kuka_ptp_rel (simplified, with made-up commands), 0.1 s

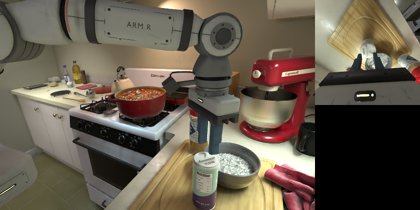R joints -25 54 46 1 80 163, 705 308 200, -1 1 -100, -67 74 1, 34. Torso joints 591. Camera 747 -29 418, -41 84 -35, 91 42 -6

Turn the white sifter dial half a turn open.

PTP_REL {A1 0.09, A2 -0.05, A3 0.78, A4 0.01, A5 -0.75, A6 -0.10}
GRIP(17.9)
